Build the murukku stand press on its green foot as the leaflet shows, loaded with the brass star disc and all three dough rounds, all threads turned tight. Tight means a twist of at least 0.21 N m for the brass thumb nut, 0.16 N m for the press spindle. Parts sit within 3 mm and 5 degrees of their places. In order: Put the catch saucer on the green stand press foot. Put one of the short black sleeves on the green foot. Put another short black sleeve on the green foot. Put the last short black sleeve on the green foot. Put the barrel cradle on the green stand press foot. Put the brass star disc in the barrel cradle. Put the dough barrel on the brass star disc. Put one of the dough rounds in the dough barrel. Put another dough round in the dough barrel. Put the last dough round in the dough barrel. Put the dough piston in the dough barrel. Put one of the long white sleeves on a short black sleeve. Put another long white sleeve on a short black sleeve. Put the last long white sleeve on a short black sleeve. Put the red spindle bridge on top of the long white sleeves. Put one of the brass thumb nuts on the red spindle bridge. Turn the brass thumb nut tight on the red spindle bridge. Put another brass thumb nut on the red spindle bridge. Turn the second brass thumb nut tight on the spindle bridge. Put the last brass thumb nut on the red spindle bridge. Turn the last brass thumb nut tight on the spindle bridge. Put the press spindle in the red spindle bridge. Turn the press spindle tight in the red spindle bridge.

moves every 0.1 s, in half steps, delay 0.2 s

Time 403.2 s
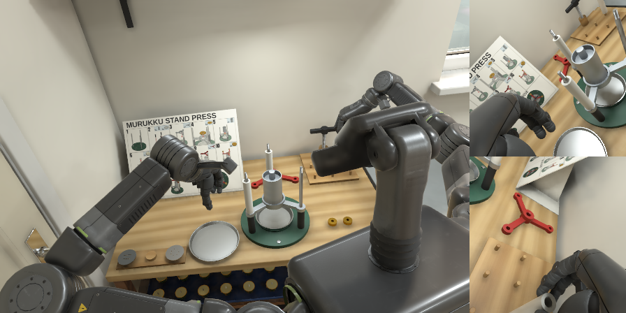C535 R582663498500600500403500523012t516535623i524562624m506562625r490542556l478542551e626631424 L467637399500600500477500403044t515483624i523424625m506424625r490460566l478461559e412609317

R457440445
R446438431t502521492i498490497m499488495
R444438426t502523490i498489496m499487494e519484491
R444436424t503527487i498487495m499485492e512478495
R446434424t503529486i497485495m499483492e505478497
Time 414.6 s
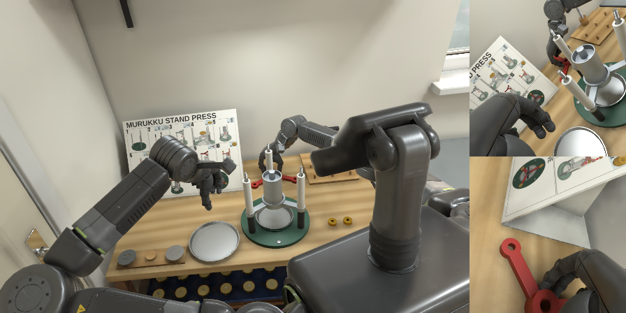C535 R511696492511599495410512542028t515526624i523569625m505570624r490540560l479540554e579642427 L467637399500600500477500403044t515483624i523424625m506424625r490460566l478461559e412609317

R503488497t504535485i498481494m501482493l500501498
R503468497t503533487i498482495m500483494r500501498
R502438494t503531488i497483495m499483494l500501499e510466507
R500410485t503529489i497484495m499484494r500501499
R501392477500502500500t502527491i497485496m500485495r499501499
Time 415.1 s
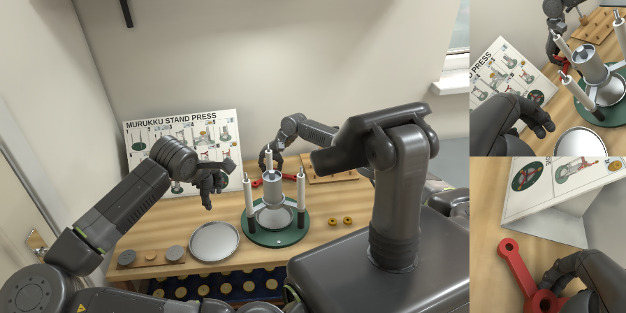C535 R511690491511599495410512542029t515526624i524570625m506570625r490542556l478541551e580640428 L467637399500600500477500403044t515483624i523424625m506424625r490460566l478461559e412609317

R498386472t502526491i498485496
R499386468t502527491r500501500
R499390464
R496390459t503530489i498484495m499484494e509446499
R493392454500502500500t504532488i498483495e508444496
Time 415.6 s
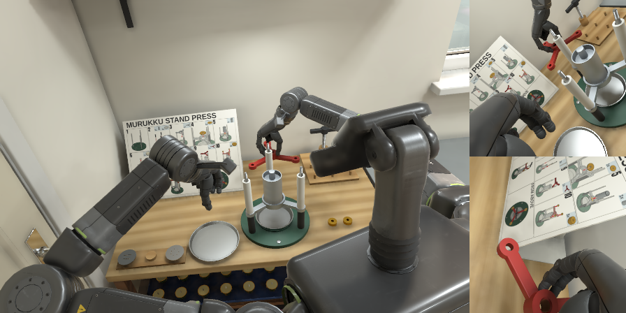C535 R511663484511599495411512543029t514526624i524569625m507570625r490543556l478542551e586627429 L467637399500600500477500403044t515483624i523424625m506424625r490460566l478461559e412609317

R495396448e506450495
R495400442t504533487m500483493e504454495
R492408432e504454493
R490418424
R490432411500502500500
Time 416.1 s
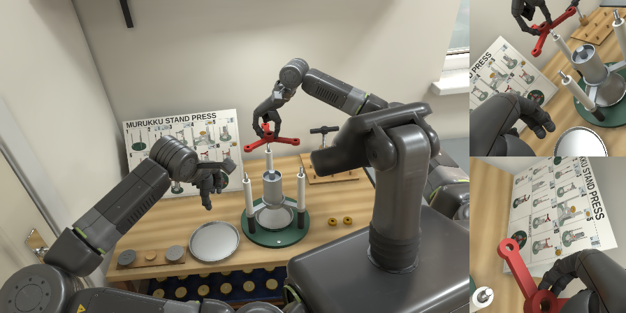C535 R508637470511599495411512544029t515526624i524569625m507570625r490543556l478542551e589614428 L467637399500600500477500403044t515483624i523424625m506424625r490460566l478461559e412609317

R489452400
R494476393
R500498393497502501500t504532488e523498501
R506510406e523498501
R511514426498502499500
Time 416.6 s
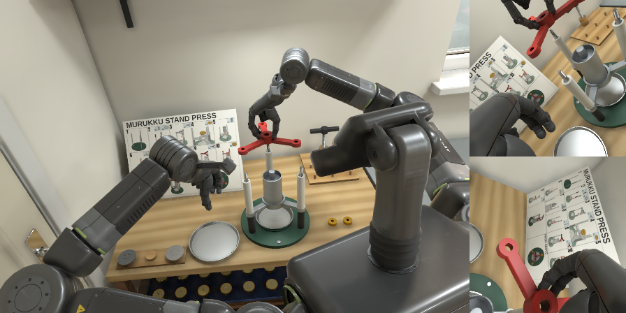C535 R506628445510599495412511545029t515526624i524569625m507570625r490543556l478542551e593610428 L467637399500600500477500403044t515483624i523424625m506424625r490460566l478461559e412609317

R509508450
Rt504531488m499484494
R504498495
hold
hold
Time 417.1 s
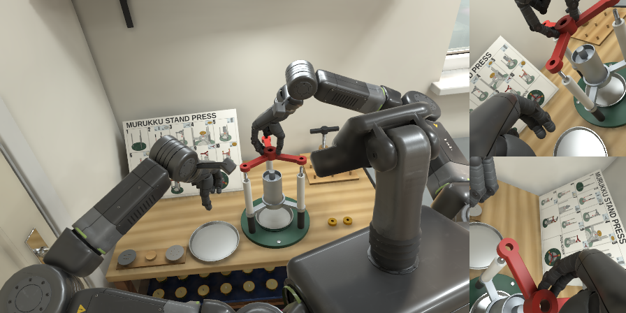C535 R507630434511599495412512546029t515526624i524569625m506570625r490543556l478542551e596610428 L467637399500600500477500403044t515483624i523424625m506424625r490460566l478461559e412609317

R504506499502504501500
R504516499504506501500
R503524499504504501500
R503524499502502501500
R503524499
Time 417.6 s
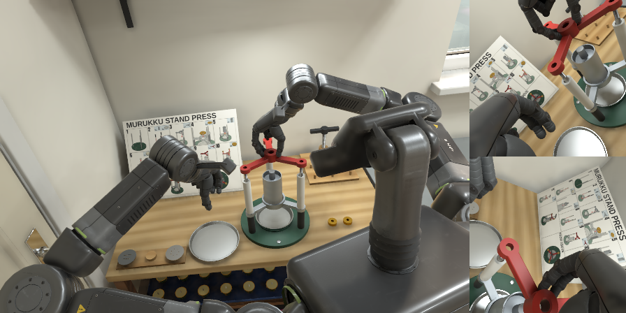C535 R507634434510599496413511549029t515526624i524569625m506570625r490543556l478542551e597611428 L467637399500600500477500403044t515483624i523424625m506424625r490460566l478461559e412609317

R503522499
R503522499
R503522499
R503512499
hold
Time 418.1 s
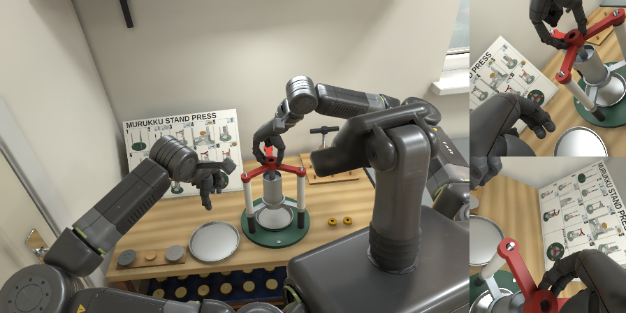C535 R507640434510599496414511549029t515526624i524569625m506570625r490543556l478542551e598615429 L467637399500600500477500403044t515483624i523424625m506424625r490460566l478461559e412609317

hold
R503500499t502516496i498491498m500492498
Rt499500500i500499500m500499500
Rt500499500i500501500m500501500
Rt500499500i500502500m500502500
Rt500499500i500502500m500502500
Rt500498500i500503500m500503500
Rt500490500i500508500m500509500r500499502l501498502
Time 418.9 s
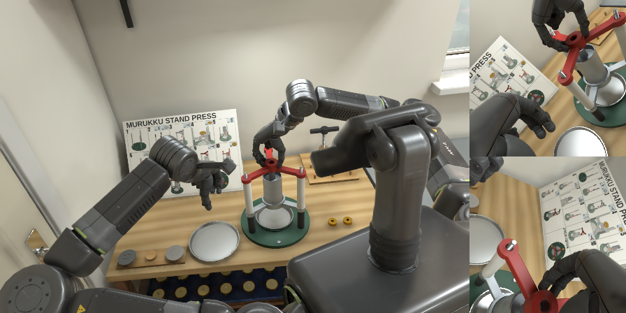C535 R507641434510599496414511549035t515523624i524573625m506573625r490543556l478542551e598616429 L467637399500600500477500403044t515483624i523424625m506424625r490460566l478461559e412609317

Rt500489500i500506500m500507500r500498506l501497503
Rt500490500m500503500r500499505l500498505
R503498499502500501500t500497500r500499503
Rt500502500r500500502l500500503
Rr500500502
Rt500503500r500500502l501500502
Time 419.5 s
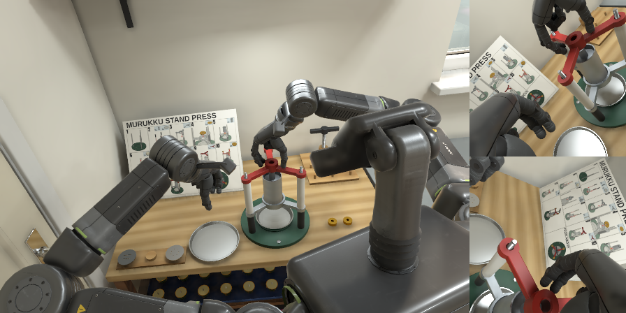C535 R507641434510599497414511549051t515512624i524578625m506579625r490541562l478539556e598616429 L467637399500600500477500403044t515483624i523424625m506424625r490460566l478461559e412609317

Rr500500502
Rt500502500r500500502l500500502
R503494499t500503500i499498500m500498500r500499502
R503474499t500507500i499497500m500496499r500499501
R505452497500498500500t501515498i499492499m500492498r500500498l501501498 L506496500
R522450496499488502500t500499500i500499500m500499500r499500500l501500500 L524490512
R545464495501476503500m500502501r500500501 L547484525
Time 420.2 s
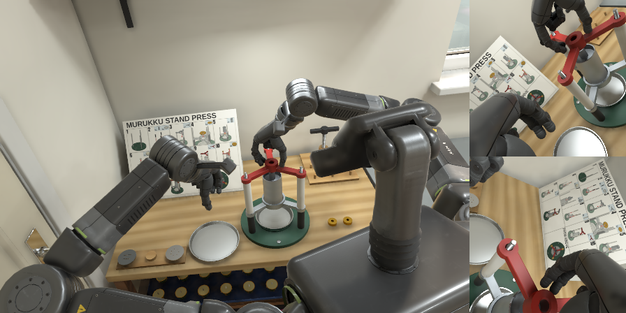C535 R507637434510599497413511549037t515522624i523574625m506574624r490540565l479539559e597613428 L467637399500600500477500403044t515483624i523424625m506424625r490460566l478461559e412609317

R579480495501472503500l500500501e571508495 L577476536
R604494490501474503500t500497500e598516489 L596472541
R616508484499476504500i500501500 L606470537
R615522479499478502500 L607472533
R607532479499480502500 L608478530
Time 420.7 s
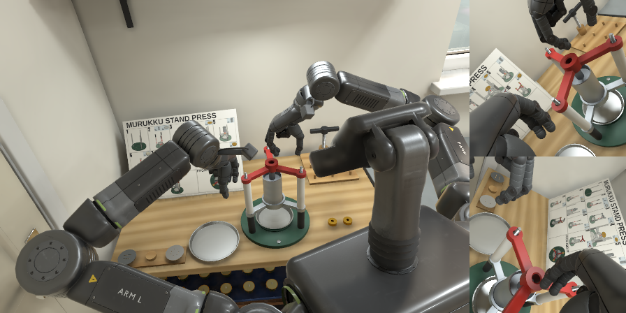C535 R524632433509600500405508531044t515517624i523576625m506576625r490540566l479539559e617616426 L483633407499600500477500403044t515483624i523424625m506424625r490460566l478461559e420599336

R603542478499480502500 L608484530e570454578
R600552475497478501500 L608492530e575458574
R596558473498476499500 L609500528e579468571
R592564472499476502500 L609512526e581478569
R587566471499474502500 L603522526e583486564
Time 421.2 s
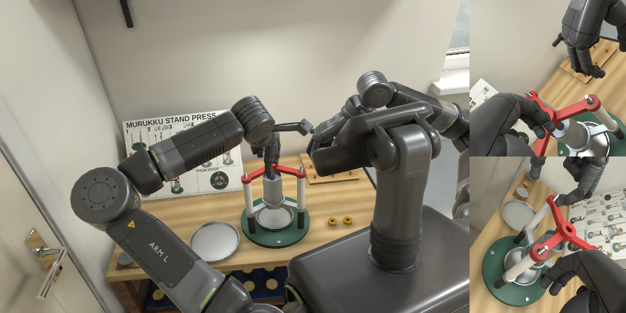C535 R552643428506600501401506512044t515517624i523576625m506576625r490540566l479539559e644627414 L511629415499600499477499403044t515483624i523424625m506423625r490460566l478461559e438589356

R585568468499472502500 L600536523
R581572469497470501500 L590554520
R577572468497470501500 L578570518
R576574465499468502500 L567584515
R578572464499466504500 L553594510e550532541
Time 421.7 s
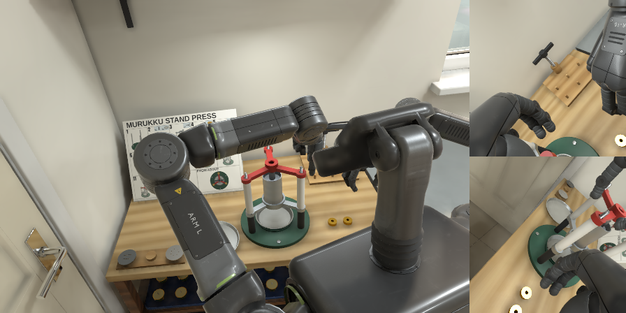C535 R574661420504600501401504488044t515517624i523576625m506576625r490540566l479539559e664631392 L538639422499600500477499403044t515483624i523424625m506423625r490460566l478461559e459589372

R578570464497464503500 L539600508
R578568464497464503500 L527604506
R578566466499466502500 L522608505
R565550472499474502500 L514606502e515588534
R549534478498480499500 L510604501e507612531
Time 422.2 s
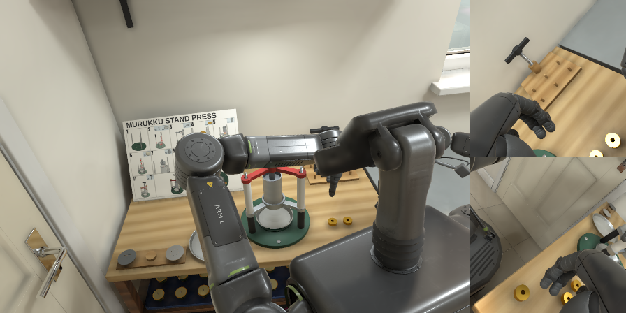C535 R595681411500600500409500458044t515517624i523576625m506576625r490540566l479539559e673624374 L550665425499600499477499403044t515483624i523424625m506423625r490460566l478461559e469601382

R525518487 L504586499e497612522
R508504494500496500500 L503562499e503586511
L501534498e503548505
hold
hold
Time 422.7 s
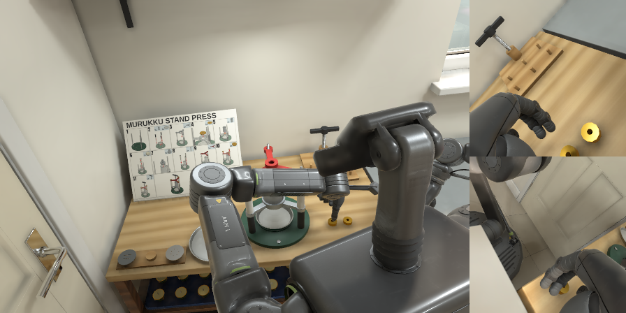C535 R603687408499600500415499448044t515517624i523576625m506576625r490540566l479539559e674622370 L552687426499600500477500403044t515483624i523424625m506423625r490460566l478461559e469624386

hold
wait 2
R496498499
R494498498
L498498499
hold
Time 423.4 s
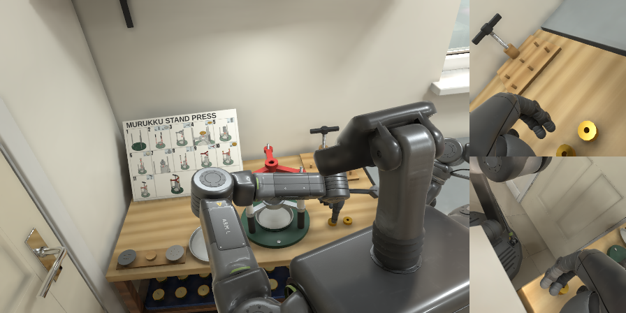C535 R603687408500600500415499448044t515517624i523576625m506576625r490540566l479539559e674622370 L552687426499600500477500403044t515483624i523424625m506423625r490460566l478461559e469624386

hold
hold
L497514501501498498500e499526502
L497528503e499552502
L497538503e498566499
L499536502e501562496
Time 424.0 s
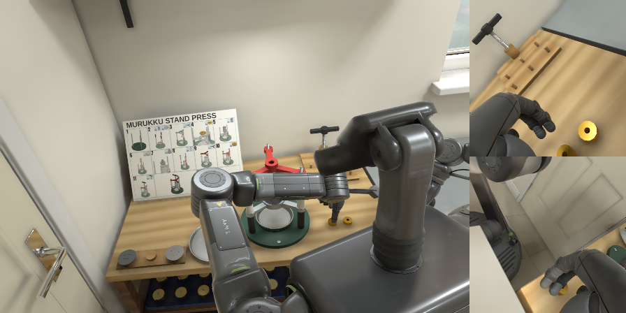C535 R603687407500600500415499448044t515517624i523576625m506576625r490540566l479539559e674622370 L552689426500600500477500403044t515483624i523424625m506423625r490460566l478461559e468629386

L498532499e503544497
L499524497
L499512497
hold
hold
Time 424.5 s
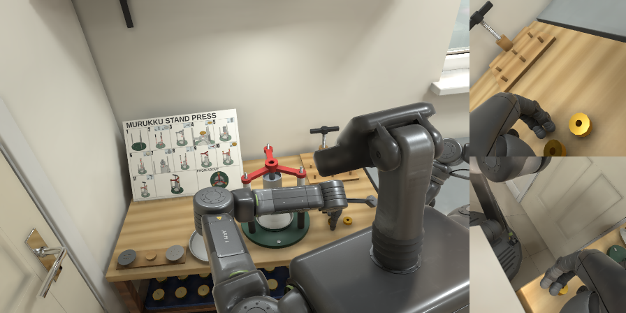C535 R603687408500600500415499448044t515517624i523576625m506576625r490540566l479539559e674622370 L552698427500600500477500403044t515483624i523424625m506423625r490460566l478461559e468639386

Lt500497500i500503500m500503500
Lt500492500i500508500m500508500
Lt500488500i500512500m500512500
Lt500489500i500512500m500512500
Lt500490500i500505500m500505500
Lt500498499
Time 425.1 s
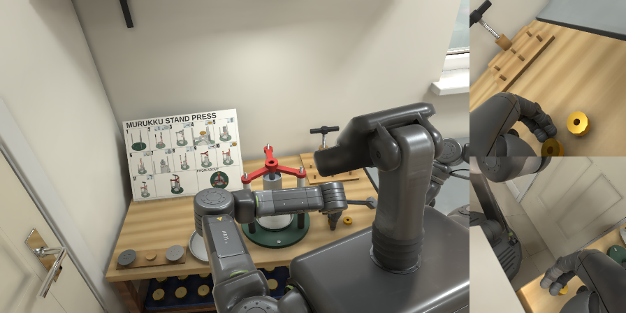C535 R603687408500600500415499448044t515517624i523576625m506576625r490540566l479539559e674622370 L552698427500600500477500403025t515474624i523433626m506433625r490460566l478461559e468639386

Lt501489496i499505498m500505497r500500498l501499499
Lt502481493i499510496m500509495r500500497l501499497
Lt502478492i499511496m499510495r500500497
Li498511497m499511496r500500497l501500498
Lt501483495i498509498m500510497r500500497l500500498
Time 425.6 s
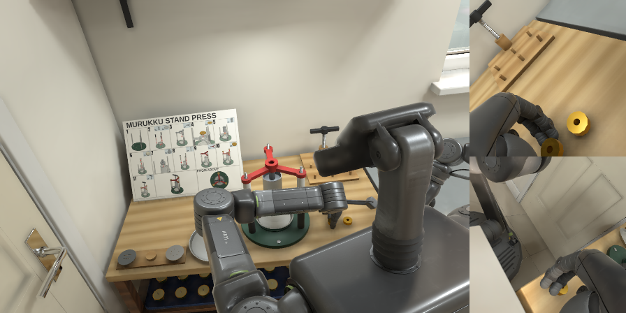C535 R603687408500600500415499448044t515517624i523576625m506576625r490540566l479539559e674622370 L552698427500600500477500403020t515471624i524436625m506435625r490460564l479460557e468639386

Lt501487496i499507498m500508497r500500497l500500498
Lr500500497l500500498
Lt501486496r500499497l500499498
L498488499m500508497l500499498
L498470499500498500500
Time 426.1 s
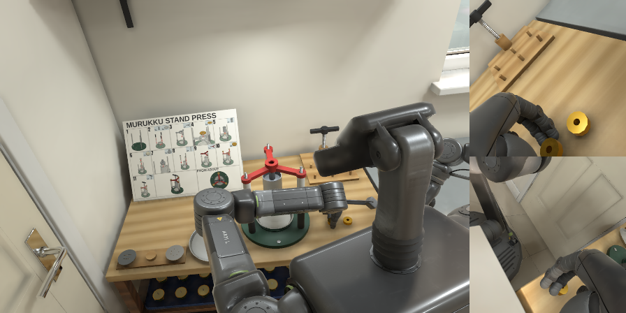C535 R603687408500600500415499448044t515517624i523576625m506576625r490540566l479539559e674622370 L552698427500600500477500403020t515471624i524437625m506435625r490460560l479460554e468639386

L496446507500494500500r500499498l500499498
L492426518500488500500e507474504
L487412529500486500500
L483408534500488500500r499499499
L477404539500488500500
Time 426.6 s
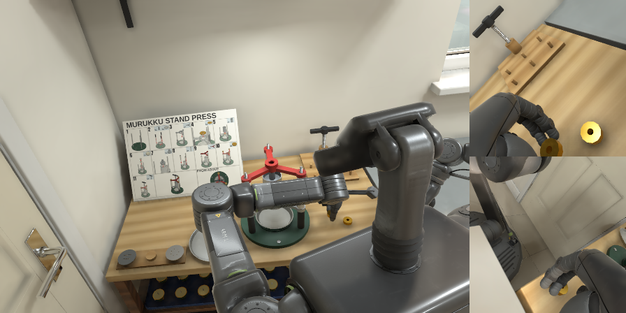C535 R603687408500600500415499448044t515517624i523576625m506576625r490540566l479539559e674622370 L550684430500600500484500401020t515472624i524437625m506436625r490458557l478458551e469633386

L471406539500490500500
L467406538500490500500e499448497
L461408536502490501500e497446495
L456408532502488501500e494448492
L451410529500488500500
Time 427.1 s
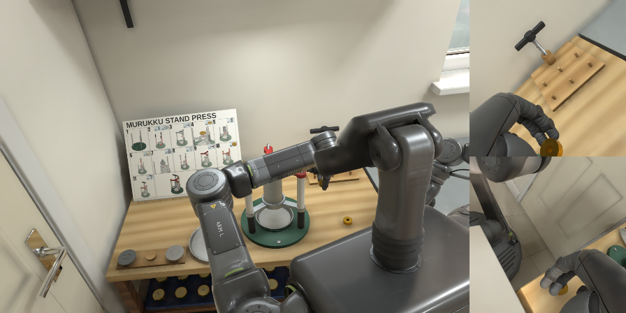C535 R603687408500600499415499448044t515517624i523576625m506576625r490540566l479539559e674622370 L543660441500600500494500400020t515472624i524437625m506436625r490458556l478458551e468620386

L442412524500488500500
L434418517500486500500
L425428512502484501500
L416440507500480500500
L410452514500476500500
